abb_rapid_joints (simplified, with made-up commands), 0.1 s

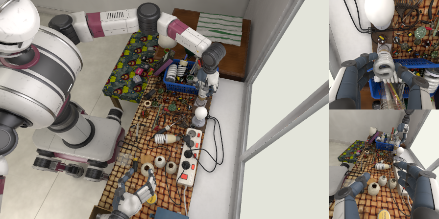R joints 58 75 123 108 -33 -50 -12, 524 -219 212, 15 93 -34, 96 -5 27, 66, tips 0 -42 145, 23 41 147, 0 41 147, -23 41 147. L joints 104 29 85 59 92 85 -158, 718 250 148, 0 0 -100, -99 13 0, 43, tips 0 31 145, 23 -23 146, 0 -30 147, -23 -23 146. Torso joints 137. Camera 653 -330 947, -12 47 -88, 98 20 -2
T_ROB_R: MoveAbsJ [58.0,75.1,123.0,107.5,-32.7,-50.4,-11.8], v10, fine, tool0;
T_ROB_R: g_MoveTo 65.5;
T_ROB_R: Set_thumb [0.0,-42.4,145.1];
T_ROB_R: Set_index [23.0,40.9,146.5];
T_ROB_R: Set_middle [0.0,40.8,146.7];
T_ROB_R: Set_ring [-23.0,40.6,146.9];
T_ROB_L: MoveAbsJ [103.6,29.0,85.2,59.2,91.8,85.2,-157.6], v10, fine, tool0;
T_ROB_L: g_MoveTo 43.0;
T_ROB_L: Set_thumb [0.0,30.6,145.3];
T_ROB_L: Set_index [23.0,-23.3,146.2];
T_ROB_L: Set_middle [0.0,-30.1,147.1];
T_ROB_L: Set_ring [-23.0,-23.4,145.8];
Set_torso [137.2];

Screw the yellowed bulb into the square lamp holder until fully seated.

T_ROB_R: g_MoveTo 66.3;
T_ROB_R: Set_thumb [0.0,-42.9,145.1];
T_ROB_R: Set_index [23.0,41.3,146.5];
T_ROB_R: Set_middle [0.0,41.1,146.7];
T_ROB_R: Set_ring [-23.0,40.1,146.7];
T_ROB_L: MoveAbsJ [103.6,28.9,85.2,59.0,91.8,85.1,-158.2], v10, fine, tool0;
T_ROB_L: g_MoveTo 44.8;
T_ROB_L: Set_thumb [0.0,32.7,145.1];
T_ROB_L: Set_index [23.0,-24.2,146.1];
T_ROB_L: Set_middle [0.0,-31.4,147.0];
T_ROB_L: Set_ring [-23.0,-24.5,145.8];
